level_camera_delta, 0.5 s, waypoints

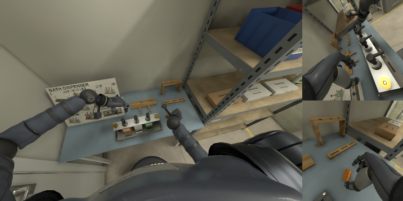R 146 686 353, -25 91 34, 80 0 60, 37, tips 15 11 125, 15 82 126, 7 43 74, -10 40 66, -22 39 60. L -191 572 315, 0 100 0, -92 0 -40, 34, tips 15 -22 125, 23 -71 126, 6 -71 125, -10 -40 66, -22 -39 60. Base. Camera 730, 0 82 57, 100 0 0

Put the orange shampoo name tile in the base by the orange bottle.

R501529502500500500499i500500500m500500499r500500499l500500499 L500500500500500500501t500500500i500499500m500500501r500500499l500500500 B500500500
